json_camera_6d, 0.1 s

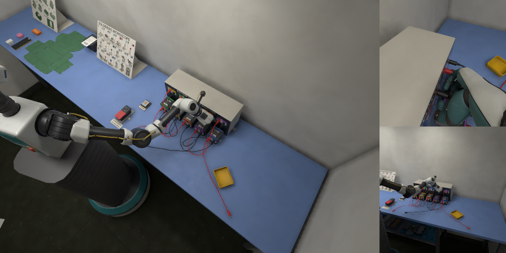R 122 -60 1273, 18 2 98, 79 59 -16, 13, tips 17 27 106, 17 66 107, 7 44 68, -10 41 59, -22 40 54. Base. Camera 1207, -3 -49 -87
{"arm": {"position": [0.122, -0.060, 1.273], "rotation": [0.587, -0.804, -0.093, 0.788, 0.594, -0.159], "gripper": 0.013, "thumb": [0.017, 0.027, 0.106], "index": [0.017, 0.066, 0.107], "middle": [0.007, 0.044, 0.068], "ring": [-0.010, 0.041, 0.059], "little": [-0.022, 0.040, 0.054]}, "base": [0.000, 0.000, 0.000]}

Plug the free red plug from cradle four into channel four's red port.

{"arm": {"position": [0.120, -0.059, 1.268], "rotation": [0.582, -0.809, -0.084, 0.793, 0.587, -0.161], "gripper": 0.011, "thumb": [0.017, 0.029, 0.106], "index": [0.017, 0.066, 0.108], "middle": [0.006, 0.044, 0.073], "ring": [-0.010, 0.041, 0.065], "little": [-0.021, 0.039, 0.058]}, "base": [0.000, 0.000, -0.001]}
